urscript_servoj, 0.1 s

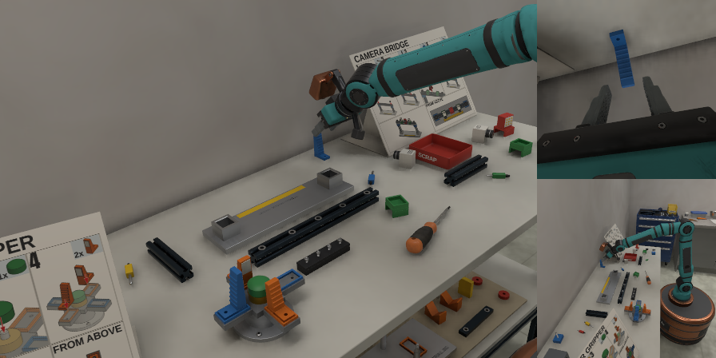R joints -11 7 106 -21 23 27, 856 129 92, 72 0 -70, 0 100 0, 48. Camera -116 944 620, 75 -47 -47, -57 -81 -9
servoj([-0.1994, 0.1305, 1.8419, -0.3651, 0.3970, 0.4760])
rq_move(143)

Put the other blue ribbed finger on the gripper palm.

servoj([-0.1997, 0.1310, 1.8436, -0.3801, 0.3930, 0.4938])
